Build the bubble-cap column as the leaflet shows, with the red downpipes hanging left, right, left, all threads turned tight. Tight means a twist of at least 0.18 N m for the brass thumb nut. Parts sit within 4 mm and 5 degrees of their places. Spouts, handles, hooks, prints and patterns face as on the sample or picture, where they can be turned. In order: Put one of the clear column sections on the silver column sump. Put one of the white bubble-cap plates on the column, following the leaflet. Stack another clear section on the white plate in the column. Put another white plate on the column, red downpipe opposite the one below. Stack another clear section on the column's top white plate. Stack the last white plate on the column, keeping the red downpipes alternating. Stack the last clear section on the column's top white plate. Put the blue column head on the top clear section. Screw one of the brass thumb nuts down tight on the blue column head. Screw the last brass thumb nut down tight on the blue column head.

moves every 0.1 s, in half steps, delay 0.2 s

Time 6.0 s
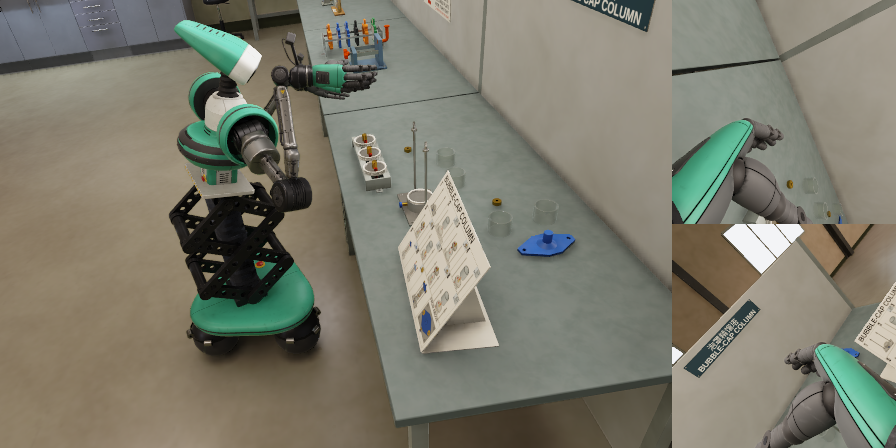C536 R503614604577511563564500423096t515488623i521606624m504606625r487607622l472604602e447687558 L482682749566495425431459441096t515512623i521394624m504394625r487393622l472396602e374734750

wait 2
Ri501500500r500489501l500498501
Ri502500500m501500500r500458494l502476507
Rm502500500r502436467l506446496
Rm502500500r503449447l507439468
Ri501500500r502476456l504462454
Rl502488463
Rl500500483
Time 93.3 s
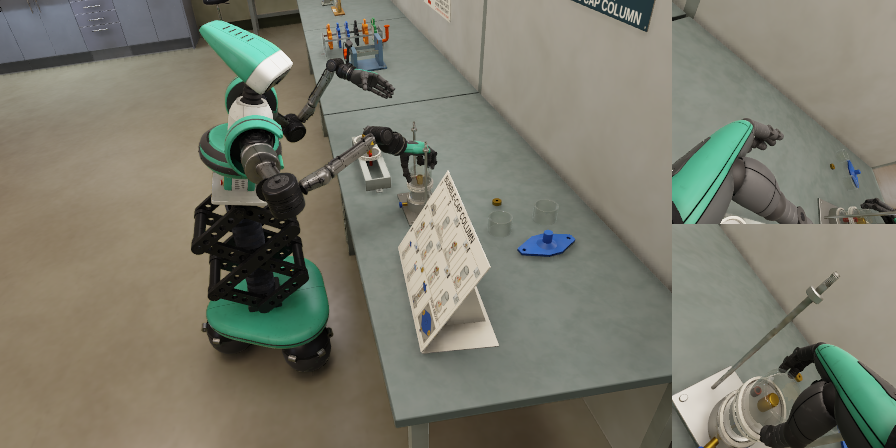C536 R544696590522598503585480549070t515503625i524588626m506589625r490542556l478542551e447668526 L521671712530529409411474463096t515512623i521394624m504394625r487393622l472396602e431716750

R429466495495500505500m500510500r500499507l500499503 L496460534540510496500
R412462502493500506500l500500502 L498462532541508498500
R408466513493500506500r500500504l500500503 L499464529541506498500
R420472535493500506500r500500502 L501466529542506496500
R440482556494502508500r500500502 L503468528542504496500
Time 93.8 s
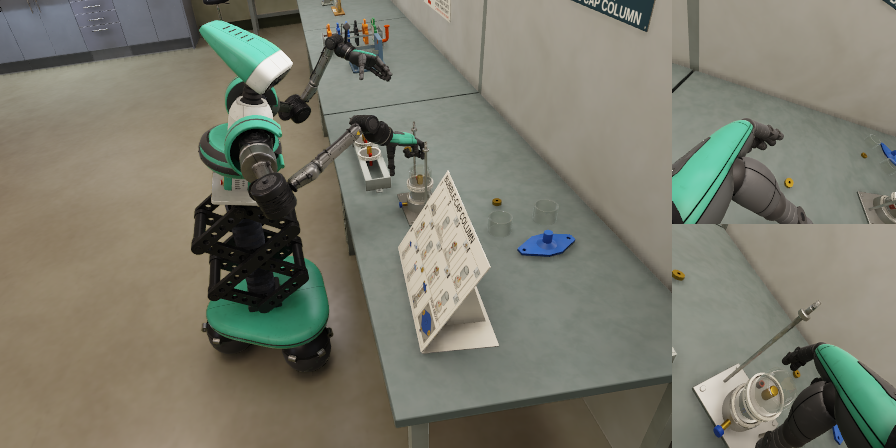C536 R529687590519598499585484550096t515491624i524603625m507603625r490540564l478540555e438666524 L519662720523559422407489464096t515512623i521394624m504394625r487393622l472396602e437700759

R458494585492500508500l501500502 L503472528542502496500
R471504604492500508500e595492534 L503472528542502494500
R478514617493500506500e610488551 L502474532542502494500
R482518618493500504500e610486561 L498474533542500494500
R482530618493500504500e609492571 L495478536540498494500
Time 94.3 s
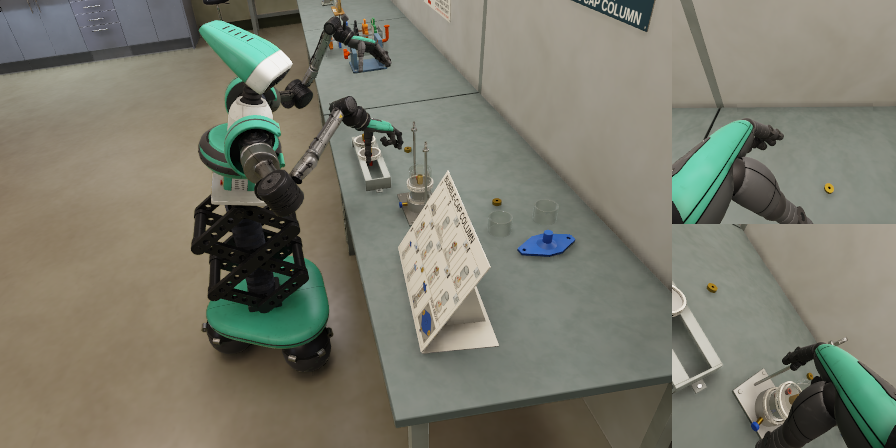C536 R517685609513599493586492550096t515491624i524603625m507603625r490540566l479540559e454664530 L520655729524582448406506466096t515512623i521394624m504394625r487393622l472396602e440687763

R486530615495500503500 L493474539542498494500
R483536614497500503500 L490480544542496494500
R481536614497500503500 L488480549541494492500
R481538614497500503500 L483482556539494492500
R483540614496500501500e565500609 L478484561539494490500
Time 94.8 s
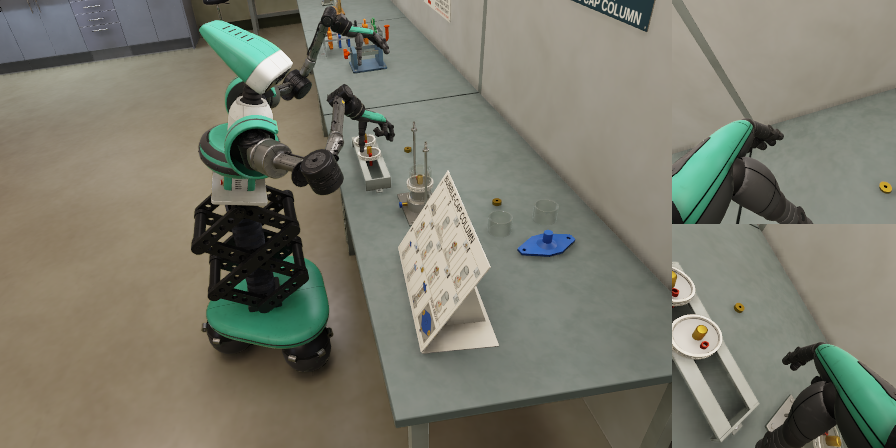C536 R513693638510599489587497550096t515491624i524603625m507603625r490540566l479540559e479663551 L519650740530594481408523469096t515512623i521394624m504394625r487393622l472396602e437680766

R484542607498500500500e551500605 L474486568539492490500
R485538597498500500500 L469488574538490488500
R490532573500500500500 L468490576538490486500
R494522549 L466492577536490487500
R498510523501500498500 L471494563526492489500
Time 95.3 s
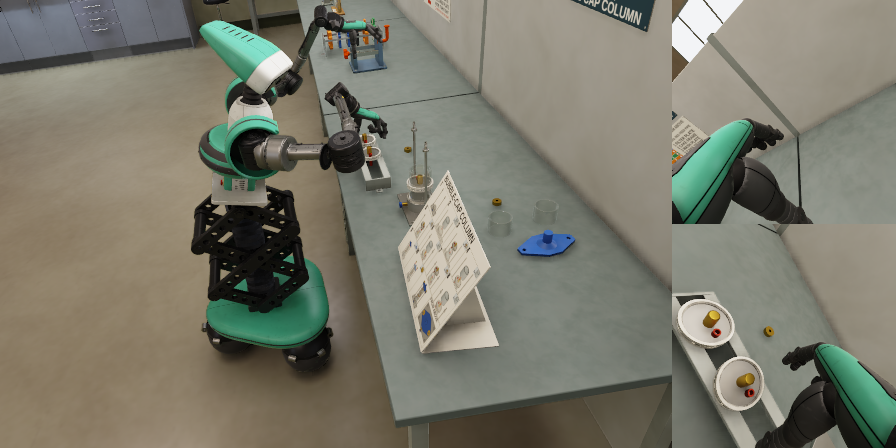C536 R509703665508599485587501550096t515491624i524603625m507603625r490540566l479540559e491664576 L513647758538591515413541473096t515512623i521394624m504394625r487393622l472396602e424678773

L478494545516494492500
L491498521509498494500
R500500498 L498500507
L500500500
hold
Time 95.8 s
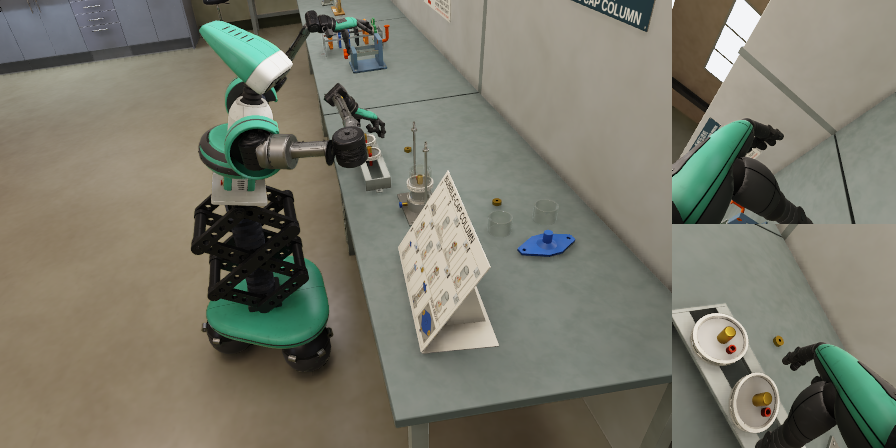C536 R509705669509599486587500550096t515491624i524603625m507603625r490540566l479540559e492665579 L508645771544584533418552477096t515512623i521394624m504394625r487393622l472396602e412677776

hold
R500516500
R498534500
R498550500
R500550500
R500542500
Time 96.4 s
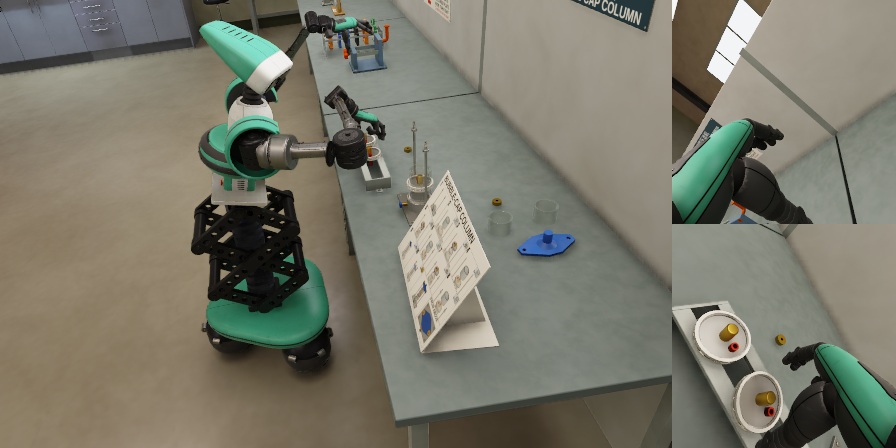C536 R508709669509599486587500550096t515491624i524603625m507603625r490540566l479540559e492668579 L508645771544584532418552477096t515512623i521394624m504394625r487393622l472396602e412677776

R498530500e500508498
R498516500
hold
hold
hold
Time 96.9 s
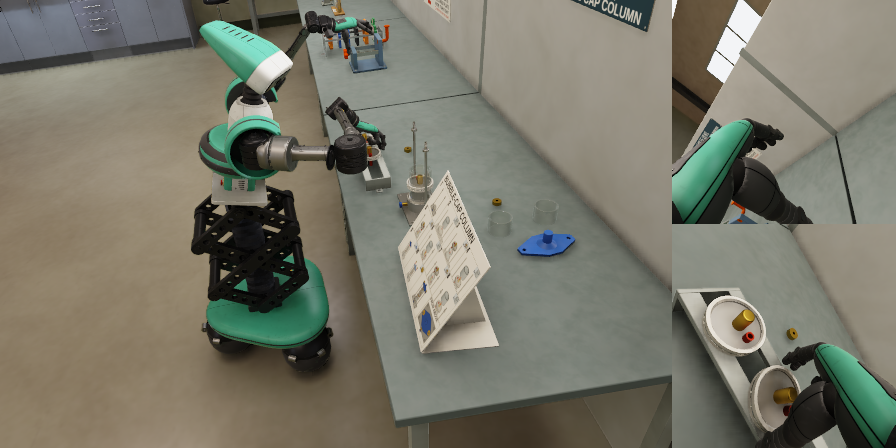C536 R508717669509599486587500550096t515491624i524603625m507603625r490540566l479540559e492670579 L508645771544584532418552477096t515512623i521394624m504394625r487393622l472396602e412677776

Rt500508501i500493501m500495500
Rt500514501i500487501m500489500
Rt500514500i500487500m500488500
Rt500504500i500491500m500489500
Rt500504501i499501500m500501500
Rt500513501i499497501m500498500r500500497l500500498
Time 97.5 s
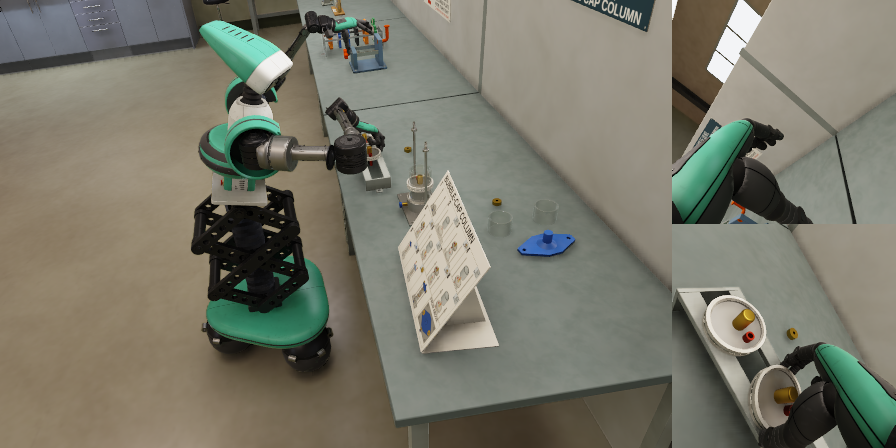C536 R508718669509599486587500550078t515500624i524593625m506593625r490540566l479540559e492670579 L508645771544584532418552477096t515512623i521394624m504394625r487393622l472396602e412677776

Rt501524501i499494501m500495500
Ri499490501m500492499r500500497l501500497
R500488500t501521499i499487500m500489499r500500497
R500472500i499486501m500488499r500500497l501501498
R500454500r500500497l500500498
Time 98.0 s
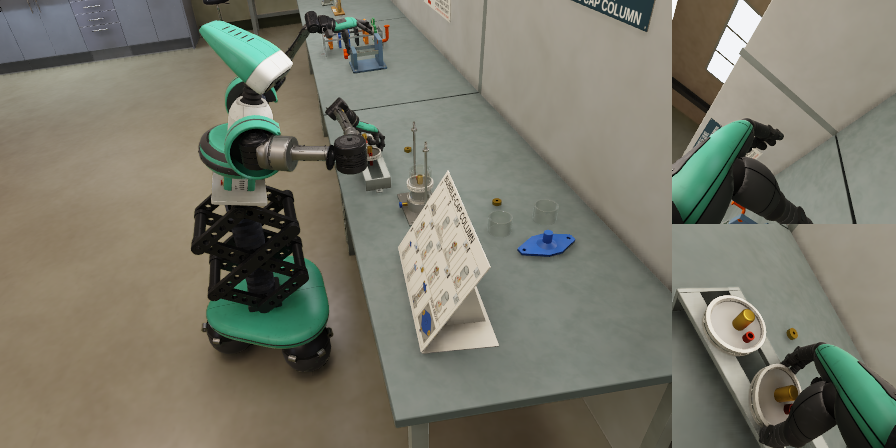C536 R508717669509599486587500550076t515503625i524594626m506594625r490540563l479540556e492670579 L508645771544584532418552477096t515512623i521394624m504394625r487393622l472396602e412677776

R500446500i499488501r500500497l500500498
R500446492
R504452476502500500500t500522500r500501497l500501498
R508454451e484480446
R510448427504500499500e474482420
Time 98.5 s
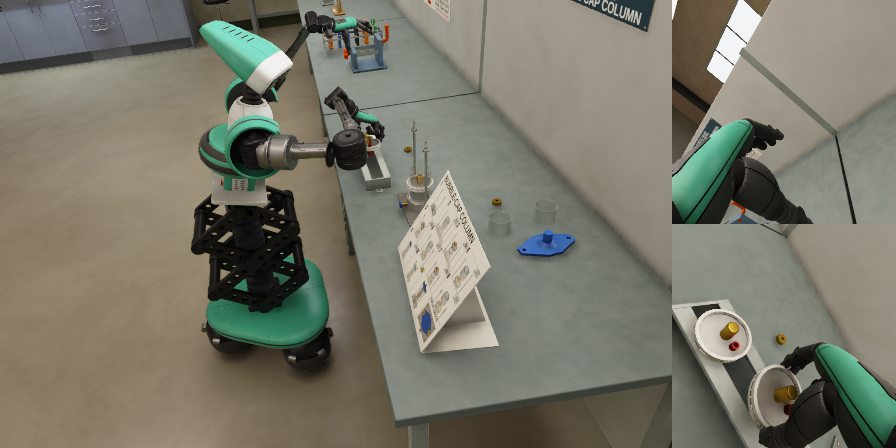C536 R509705667509599486587499550076t515502625i524593626m506593625r490540559l479540553e492666577 L508645771544584532418552477096t515512623i521394624m504394625r487393622l472396602e412677776

R510440409506500500500m500490499r500501499l500501498e461486403
R506438400506500500500e449488397
R503440396504500499500e442492399
R498442395504500499500r499501499e432494404
R499450391e423496408
